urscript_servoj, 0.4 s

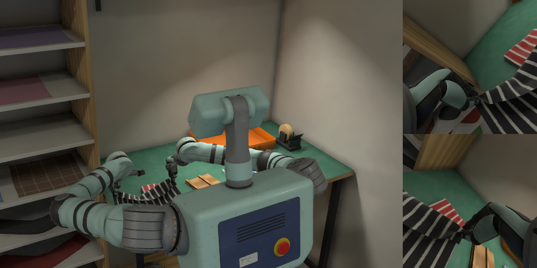R joints 70 35 -54 82 56 -84 83, 657 -103 89, 9 0 -100, 100 -1 9, 0, tips 11 27 104, 17 37 104, 4 39 104. L joints 74 42 -61 84 60 -78 84, 656 125 93, 8 0 -100, -100 1 -8, 0, tips 12 -28 104, 17 -39 104, 3 -43 103. Torso joints 197. Base. Camera -703 543 1013, 78 -44 -44, -48 -88 2
servoj([1.2213, 0.6173, -0.9367, 1.4279, 0.9744, -1.4675, 1.4534]) # right
rq_move(255) # right
set_thumb([0.011, 0.027, 0.104]) # right
set_index([0.017, 0.037, 0.104]) # right
set_middle([0.004, 0.039, 0.104]) # right
servoj([1.2870, 0.7340, -1.0705, 1.4683, 1.0445, -1.3607, 1.4693]) # left
rq_move(254) # left
set_thumb([0.012, -0.028, 0.104]) # left
set_index([0.017, -0.039, 0.104]) # left
set_middle([0.003, -0.043, 0.103]) # left
set_torso([0.197])
set_base([0.000, 0.000, 0.0000])

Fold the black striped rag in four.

servoj([1.2531, 0.6205, -0.9491, 1.4004, 0.9962, -1.4542, 1.4406]) # right
set_thumb([0.014, 0.044, 0.098]) # right
set_index([0.016, 0.028, 0.100]) # right
set_middle([0.004, 0.036, 0.102]) # right
servoj([1.3068, 0.7243, -1.0661, 1.4377, 1.0611, -1.3618, 1.4474]) # left
rq_move(255) # left
set_thumb([0.014, -0.042, 0.099]) # left
set_index([0.016, -0.028, 0.099]) # left
set_middle([0.004, -0.043, 0.102]) # left
set_base([0.000, 0.000, 0.0001])
